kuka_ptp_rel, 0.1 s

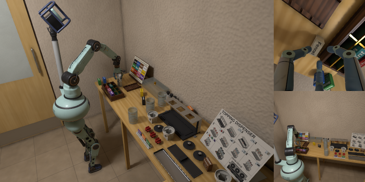R joints -22 44 88 -2 44 -162, 522 210 95, 0 0 -100, -100 -8 0, 49, tips 0 -33 147, 28 17 146, -28 16 146. Torso joints 318. Base. Camera -160 -1641 1130, 38 76 -53, 88 -47 -5

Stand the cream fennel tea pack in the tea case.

PTP_REL {A1 -0.02, A2 0.95, A3 -0.24, A4 -0.03, A5 -0.74, A6 0.07}
GRIP(59.9)
